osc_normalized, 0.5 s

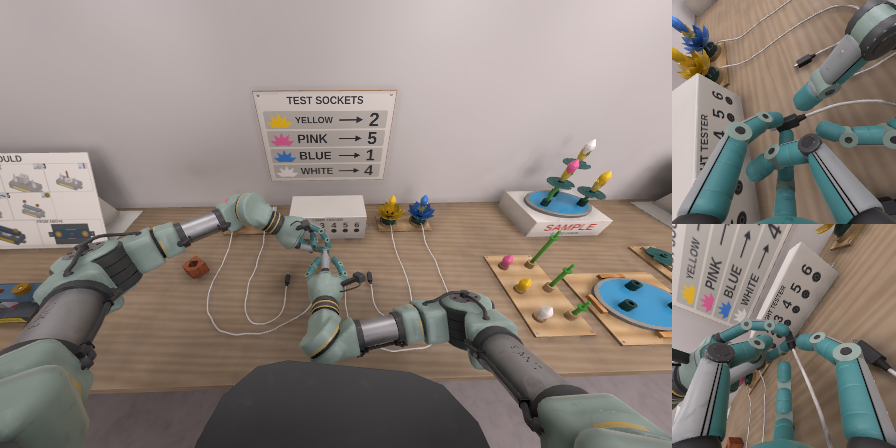R 514 71 939, 98 11 -14, -14 -2 -99, 32, tips 0 -23 147, 21 12 146, -21 12 146. L 558 84 931, 12 -76 -64, -99 -15 0, 19, tips 0 -28 101, 12 -3 148, -12 -3 148. Base. Head 5 42. Camera 109 9 1438, 74 6 -67, 9 -100 0

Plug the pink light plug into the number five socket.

[0.078, 0.008, -0.072, 0.013, -0.034, -0.010, 0.80, 0.000, 0.065, 0.000, -0.038, -0.027, 0.001, 0.038, -0.027, 0.001, 0.000, 0.000, 0.000, 0.000, 0.000, 0.000, 0.94, 0.000, 0.000, 0.000, 0.000, 0.000, 0.000, 0.000, 0.000, 0.000, 0.000, 0.000, 0.000, 0.000, 0.000]
